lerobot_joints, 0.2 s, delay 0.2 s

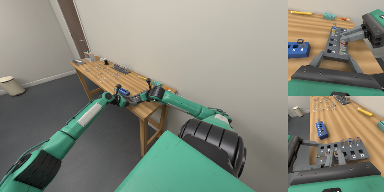R joints -15 59 16 132 -148 67 42, 519 -472 46, 79 -15 -59, -19 -98 0, 14. L joints 69 -19 -78 51 104 -46 129, 551 -405 20, -16 -84 -53, -98 19 1, 80. Torso joints 520. Camera 112 -66 503, 53 -57 -62, -73 -68 0
{"right_j1.pos": -15.0, "right_j2.pos": 58.7, "right_j3.pos": 16.4, "right_j4.pos": 132.0, "right_j5.pos": -148.5, "right_j6.pos": 67.0, "right_j7.pos": 41.5, "right_grip.pos": 12, "left_j1.pos": 69.1, "left_j2.pos": -18.6, "left_j3.pos": -77.7, "left_j4.pos": 50.7, "left_j5.pos": 104.0, "left_j6.pos": -46.2, "left_j7.pos": 129.3, "left_grip.pos": 72, "t1.pos": 520.2}

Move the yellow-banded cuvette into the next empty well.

{"right_j1.pos": -14.2, "right_j2.pos": 59.6, "right_j3.pos": 16.7, "right_j4.pos": 132.4, "right_j5.pos": -147.4, "right_j6.pos": 68.3, "right_j7.pos": 41.7, "right_grip.pos": 24, "left_j1.pos": 69.0, "left_j2.pos": -18.5, "left_j3.pos": -77.6, "left_j4.pos": 50.7, "left_j5.pos": 104.1, "left_j6.pos": -46.2, "left_j7.pos": 129.2, "left_grip.pos": 63, "t1.pos": 520.1}
